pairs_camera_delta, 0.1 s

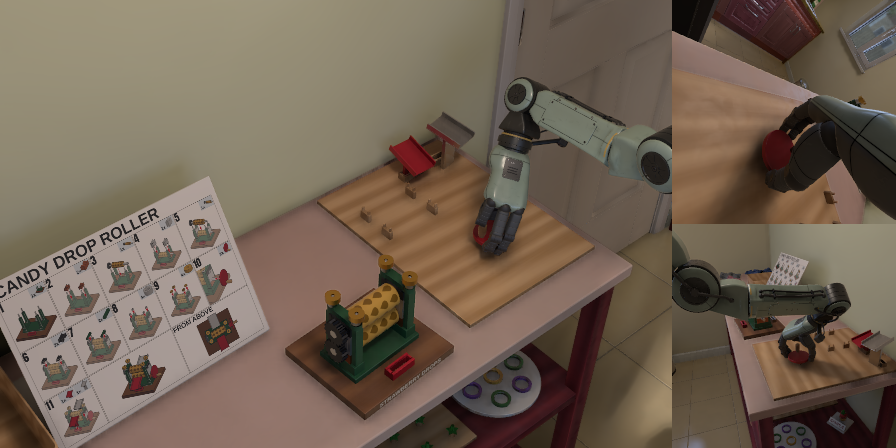R 306 12 1993, -26 71 66, -11 65 -75, 70, tips 19 12 149, 31 101 150, 8 101 150, -13 49 79. Base. Camera 1358, 0 -75 -66

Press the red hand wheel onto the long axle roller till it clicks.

position x=+0 y=+0 z=+0 grip=-17 thumb thumb_x=+3 thumb_y=+42 thumb_z=-9 index index_x=-2 index_y=-19 index_z=-2 middle middle_x=+0 middle_y=-20 middle_z=-5 ring ring_x=+0 ring_y=+0 ring_z=-4 | base forward=+0 left=+0 turn_left=+0.0
